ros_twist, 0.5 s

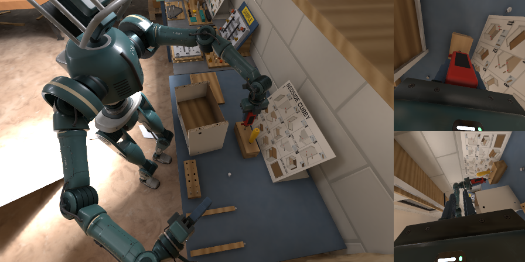R 578 -334 1151, 39 92 -2, 0 -2 -100, 18. L 635 146 997, 3 -1 -100, 85 53 2, 42. Base. Camera 585 -443 1712, -19 50 -85, 93 37 1

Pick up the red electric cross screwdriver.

right_twist: {linear: {x: 0.000, y: 0.000, z: 0.000}, angular: {x: 0.00, y: 0.00, z: 0.00}}
right_gripper: {position: 0.018}
left_twist: {linear: {x: -0.008, y: -0.003, z: 0.148}, angular: {x: 0.01, y: -0.02, z: 0.00}}
left_gripper: {position: 0.020}
cmd_vel: {linear: {x: 0.000, y: 0.000}, angular: {z: 0.000}}
